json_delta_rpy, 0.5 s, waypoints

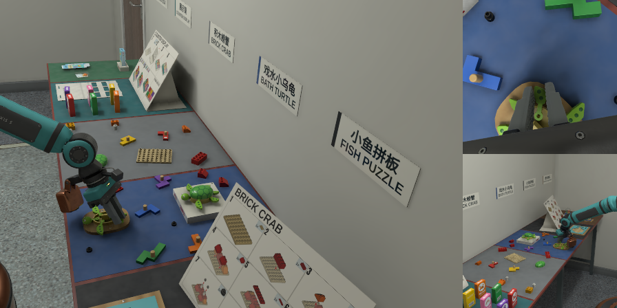R 602 -332 37, 30 -36 -89, -70 -71 4, 17. Camera 309 -1294 826, 49 71 -50, 84 -53 8

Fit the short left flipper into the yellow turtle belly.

{"arm": {"position": {"x": -0.2, "y": 0.2, "z": -9.1}, "grip": 0.09}}
